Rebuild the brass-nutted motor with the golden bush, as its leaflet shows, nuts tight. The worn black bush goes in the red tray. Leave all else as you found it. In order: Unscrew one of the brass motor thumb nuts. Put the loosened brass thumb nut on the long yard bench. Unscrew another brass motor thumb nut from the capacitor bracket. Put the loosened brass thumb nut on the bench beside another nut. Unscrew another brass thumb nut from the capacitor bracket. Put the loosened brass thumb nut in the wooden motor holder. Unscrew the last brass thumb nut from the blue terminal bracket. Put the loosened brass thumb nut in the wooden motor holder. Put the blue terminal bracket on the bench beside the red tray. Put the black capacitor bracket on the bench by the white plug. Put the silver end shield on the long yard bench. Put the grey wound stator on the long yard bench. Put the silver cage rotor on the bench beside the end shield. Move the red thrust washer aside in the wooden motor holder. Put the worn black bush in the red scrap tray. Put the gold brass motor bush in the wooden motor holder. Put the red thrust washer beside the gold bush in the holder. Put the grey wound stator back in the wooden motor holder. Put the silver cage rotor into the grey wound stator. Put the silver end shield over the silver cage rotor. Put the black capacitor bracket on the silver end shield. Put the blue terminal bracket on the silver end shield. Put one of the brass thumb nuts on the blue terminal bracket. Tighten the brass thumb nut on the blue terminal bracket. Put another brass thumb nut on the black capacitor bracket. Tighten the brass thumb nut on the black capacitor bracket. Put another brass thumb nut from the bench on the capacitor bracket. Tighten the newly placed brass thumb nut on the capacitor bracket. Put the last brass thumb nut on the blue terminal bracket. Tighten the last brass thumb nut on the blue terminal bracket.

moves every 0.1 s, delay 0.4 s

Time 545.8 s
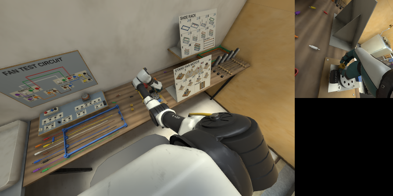C555 R521669384500600500599500513015t515531624i524562626m506561625r490542558l478541553e519620303 E471555

R500501498500435500500
R500501498501435500500
R500500499501437500500
R500500499501440501500
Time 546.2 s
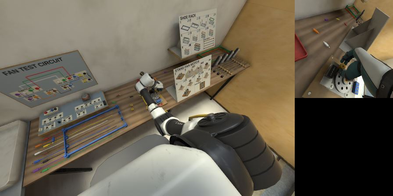C555 R521669384500600499570501571022t515529624i524566626m506565625r491541558l478541553e529630291 E471555

R499500500501451501500
R499500499500471501500r499500503l500500502
R499500499500489501500m500501500r499499504
Rl501497503
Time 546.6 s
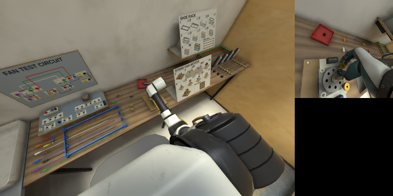C555 R521670384501600499501500600022t515528624i524566626m506565625r491541558l478541553e544633285 E471555

R499501500l501498503
Rt500502500i500496500m501497500r500500505l501499505
Rt500504500m501496500
R499501499500503500500m500496500
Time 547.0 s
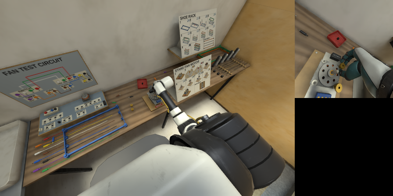C555 R521669384501600501466500594023t515528624i524566626m506566625r490541561l478540554e556631286 E471555

R499501499500519500500t501508498i499495498m499497498r500500501l500501500
R499501499499539500500t502520493i498489496m499491496r500500497l500500498
R499501499500553500500t504529487i497484494m499486493
R499500500500561499500t504528488r500500497l501500497
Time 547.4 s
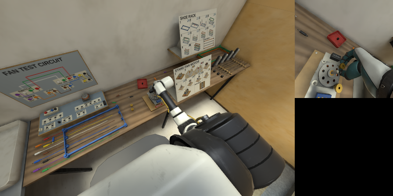C555 R521669384500600501467500595017t515531624i524562626m507563625r490540566l479539560e556631286 E471555

R499500500500565499500t504528488i497484494m500487494r500500497
R499500501500565498500t504527488m500488495l501501497
R499500500500565498500t503523490i497487495m500490496r500500497
R499500500500565499500t503519493i497490497m500493498r500500497l500500498
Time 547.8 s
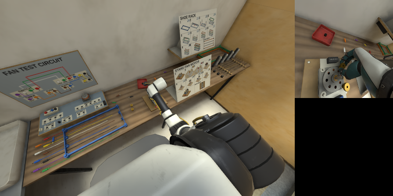C555 R521670384499600500519501598011t515534623i524561625m505561624r490540563l479539558e545633284 E471555

R500500500500551499500t503514496i498493498m500495499l500500498
R500499499500527499500t502510497i498494498m501497499r500501497l500500498
Rt502507498i499496499m501498499l500501498
Rt502503499i499498499m501500499
